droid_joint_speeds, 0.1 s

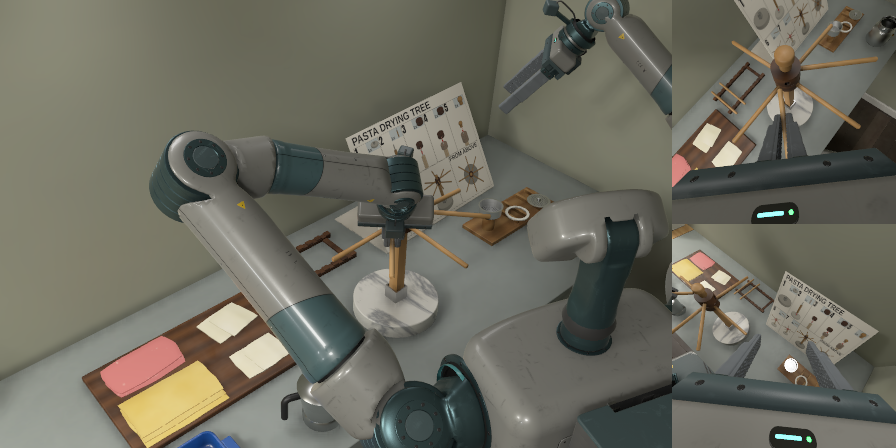R joints 98 47 -61 75 -79 90 -20, 734 -310 415, 37 49 -79, 80 -60 0, 85. L joints 130 29 -111 131 -95 60 80, 530 48 279, 47 -21 -86, -42 -91 -1, 9. Torso joints 653. Base. Camera -448 525 1156, 74 -27 -61, -35 -94 -1

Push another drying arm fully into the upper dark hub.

[0.00, 0.00, 0.00, 0.00, 0.00, 0.00, 0.00, 0.34, 0.00, -0.02, 0.01, 0.01, -0.01, 0.00, 0.04, 1.00, 0.000, 0.000, 0.000, 0.00]
